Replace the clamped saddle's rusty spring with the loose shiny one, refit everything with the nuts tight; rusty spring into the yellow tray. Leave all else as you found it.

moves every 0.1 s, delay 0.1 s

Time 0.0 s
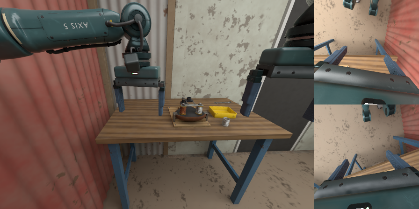C523 R566530303500600499402500518110e611492245 L491539326500600500402500518110e423496298

hold
R500497500 L500497500
R500491500e500491500 L500491500e500491500
R500482500e500482500 L500482500e500482500
R500475500e500477500 L500475500e500476500
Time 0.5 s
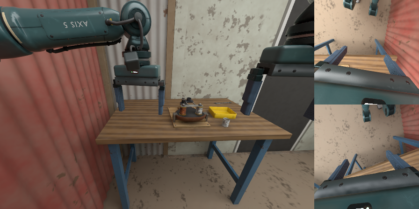C523 R566529303500600499402500518110e611493245 L491538326500600500402500518110e423497298

R500473500e499476500 L500473500e501476499
R500475500e499477500 L500475500e501477500
R500477500e500478500 L500477500e500478500
R500483500e501480500 L500482500e499480501
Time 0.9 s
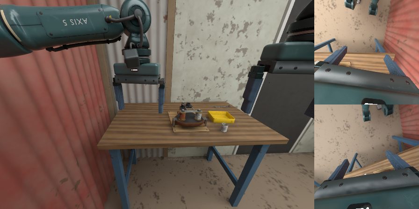C523 R566528303500600499402500518110e611493245 L491537326500600500402500518110e423497298

R500490500e502484500 L500490500e499484501
hold
hold
hold
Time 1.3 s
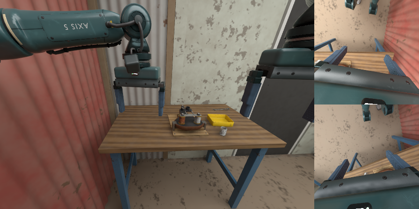C523 R566530303500600499402500518110e611492245 L491539326500600500402500518110e423496298

hold
hold
B503499501
B509496503
B517492505
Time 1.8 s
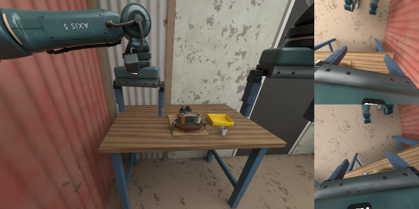C523 R566530303500600499402500518110e612492246 L491539326500600500402500518110e423496299

B526488507
B534485510
B541482512
B547479514
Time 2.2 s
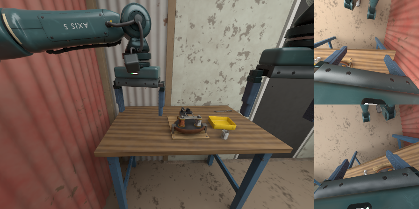C523 R566530303500600499402500518110e611492246 L491539326500600500402500518110e423496298

B553477515
B558475517
B562473518
B565471519
